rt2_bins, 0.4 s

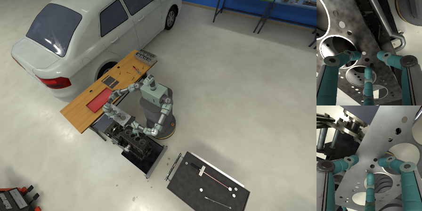R 483 -382 959, 0 0 -100, -100 0 0, 41, tips 0 -33 145, 22 16 144, -21 16 144. L 480 -2 859, 17 0 -99, -99 0 -17, 38, tips 0 27 146, 23 -15 146, -22 -15 146. Base. Camera 684 645 2515, -36 -34 -87, -57 82 -9

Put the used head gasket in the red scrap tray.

0 130 140 128 128 128 128 208 128 128 128 128 128 128 128 128 128 121 163 156 128 133 128 213 128 128 128 128 128 128 128 128 128 128 128 128
